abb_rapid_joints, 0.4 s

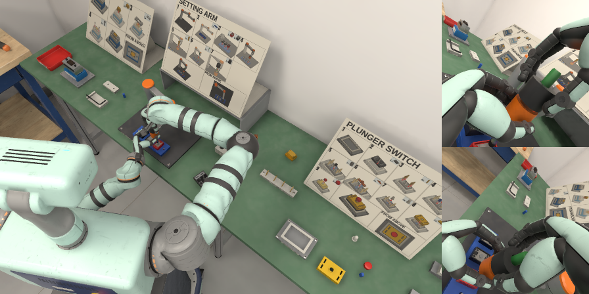R joints 84 41 -74 99 87 -64 49, 496 11 149, 0 -1 -100, 66 75 -1, 42, tips 12 12 104, 20 66 106, 5 67 106. L joints 16 8 -43 106 -38 -62 167, 498 8 109, 77 -63 -9, -63 -77 0, 25, tips 12 -19 105, 19 -57 105, 5 -57 105. Torso joints 321. Base. Camera -136 -354 1089, 53 9 -85, 16 -99 0
T_ROB_R: MoveAbsJ [83.7,41.3,-74.2,98.8,86.5,-63.6,49.1], vmax, fine, tool0;
T_ROB_R: g_MoveTo 42.0;
T_ROB_R: Set_thumb [12.5,11.9,104.4];
T_ROB_R: Set_index [19.8,66.3,105.6];
T_ROB_R: Set_middle [5.2,66.7,105.6];
T_ROB_L: MoveAbsJ [15.6,7.8,-42.8,105.9,-38.3,-62.2,166.7], vmax, fine, tool0;
T_ROB_L: g_MoveTo 25.1;
T_ROB_L: Set_thumb [12.1,-19.5,104.7];
T_ROB_L: Set_index [19.0,-57.4,105.4];
T_ROB_L: Set_middle [4.9,-56.9,104.9];
Set_torso [320.6];
Set_base [0.0,0.0,0.0];

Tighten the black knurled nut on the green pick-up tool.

T_ROB_R: MoveAbsJ [79.0,33.6,-63.5,76.4,128.5,-78.5,-23.8], vmax, fine, tool0;
T_ROB_R: g_MoveTo 42.2;
T_ROB_R: Set_thumb [12.1,11.7,104.4];
T_ROB_R: Set_index [19.9,66.4,105.6];
T_ROB_R: Set_middle [5.3,66.6,105.6];
T_ROB_L: MoveAbsJ [15.7,7.9,-43.0,106.0,-38.3,-62.0,166.6], vmax, fine, tool0;
T_ROB_L: g_MoveTo 10.4;
T_ROB_L: Set_thumb [12.5,-50.3,92.7];
T_ROB_L: Set_index [18.0,-38.3,99.4];
T_ROB_L: Set_middle [4.3,-39.7,97.0];
